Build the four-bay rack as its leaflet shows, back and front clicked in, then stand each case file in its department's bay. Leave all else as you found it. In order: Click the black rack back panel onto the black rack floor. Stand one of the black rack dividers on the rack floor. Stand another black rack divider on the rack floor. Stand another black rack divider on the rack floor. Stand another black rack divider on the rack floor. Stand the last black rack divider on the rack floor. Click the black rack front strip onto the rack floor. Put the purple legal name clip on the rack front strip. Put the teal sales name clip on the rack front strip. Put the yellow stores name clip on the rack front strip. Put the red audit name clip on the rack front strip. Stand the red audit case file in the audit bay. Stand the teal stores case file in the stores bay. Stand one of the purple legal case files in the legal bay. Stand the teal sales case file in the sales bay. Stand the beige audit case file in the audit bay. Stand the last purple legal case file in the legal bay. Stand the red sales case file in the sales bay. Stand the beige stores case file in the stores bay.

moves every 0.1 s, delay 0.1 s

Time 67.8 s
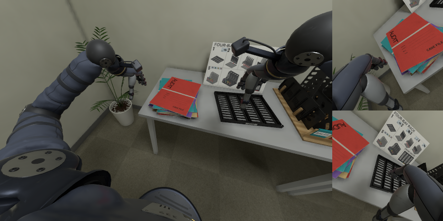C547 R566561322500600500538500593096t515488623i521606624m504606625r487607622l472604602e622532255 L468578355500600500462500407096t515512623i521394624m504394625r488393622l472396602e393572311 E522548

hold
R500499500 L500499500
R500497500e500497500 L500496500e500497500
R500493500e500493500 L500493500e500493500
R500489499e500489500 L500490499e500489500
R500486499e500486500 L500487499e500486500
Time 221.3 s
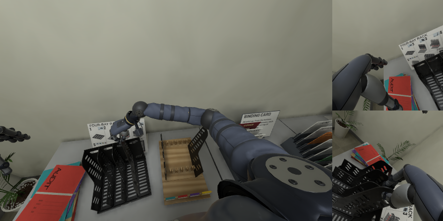C543 R442626328485599501405486473000t515539623i524550625m508552625r490543556l478542551e550589330 L385580289500600500543500410096t515512623i521394624m504394625r488393622l472396602e367574204 E474543

R501530501499500501500
R501532501499501501500
R501533501
R501532501
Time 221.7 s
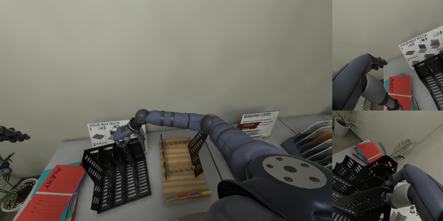C543 R442639328484599500405485474000t515539623i524550625m508552625r490543556l478542551e550594327 L385580289500600500543500410096t515512623i521394624m504394625r488393622l472396602e367574204 E474543

R501528501t505534481
R501522500
R501512500
R500504500
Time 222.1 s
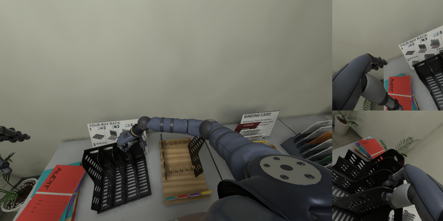C543 R442651328484599500405485474000t515539623i524550625m508552625r490543556l478542551e550600324 L385580289500600500543500410096t515512623i521394624m504394625r488393622l472396602e367574204 E474543

hold
hold
R501488500499500500500
R501476500
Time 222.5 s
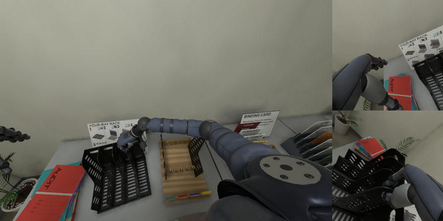C543 R442651328484599500405485474000t515539623i524550625m508552625r490543556l478542551e550600324 L385580289500600500543500410096t515512623i521394624m504394625r488393622l472396602e367574204 E474543

R500469501e503485510
R500468500
R500468500500500500500
R500468500
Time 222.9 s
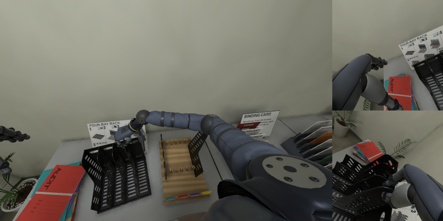C543 R442637329484599499405484474000t515539623i524550625m508552625r490543556l478542551e551595327 L385580289500600500543500410096t515512623i521394624m504394625r488393622l472396602e367574205 E474543

R500468500
R500469500t506534481
R501475499500502500500
R501483499500504500500
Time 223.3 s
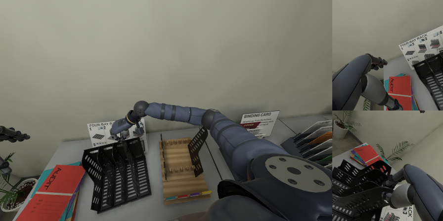C543 R442624329484599500405484474000t515539623i524550625m508552625r490543556l478542551e551589330 L385580289500600500543500410096t515512623i521394624m504394625r488393622l472396602e367574205 E474543

R501490498500505500500
R501495498501505499500
R501498499501504499500
hold
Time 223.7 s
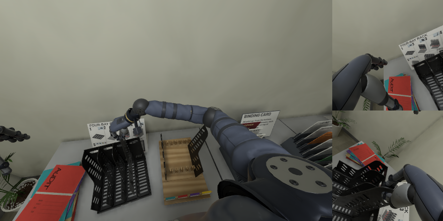C543 R443620328485599502403485481000t516539623i524550625m508552625r490543556l478542551e552587331 L385580289500600500543500410096t515512623i521394624m504394625r488393622l472396602e367574205 E474543

hold
hold
hold
hold
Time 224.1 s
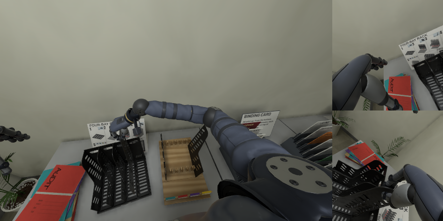C543 R443620328485599502403485482000t516539623i524550625m508552625r490543556l478542551e552587331 L385580289500600500543500410096t515512623i521394624m504394625r488393622l472396602e367574205 E474543

R501501500
Rt507534481i494482490m497484490
hold
hold
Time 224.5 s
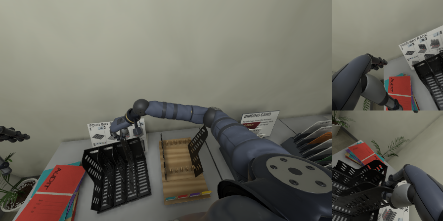C543 R443621328485599502403485482000t516540623i524550625m507552625r490543556l478542551e552587331 L385580289500600500543500410096t515512623i521394624m504394625r488393622l472396602e367574205 E474543

R500500499
R499500499500499500500
R499501499
R499501499501499501500
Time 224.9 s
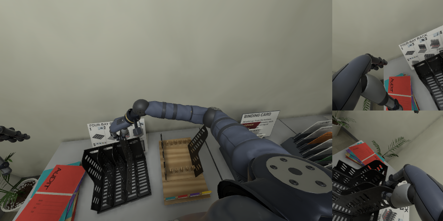C543 R443621328485599502403485481000t516540623i524551625m506552625r490543556l478542551e552587331 L385580289500600500543500410096t515512623i521394624m504394625r488393622l472396602e367574205 E474543

hold
R500499500500500500500
hold
hold
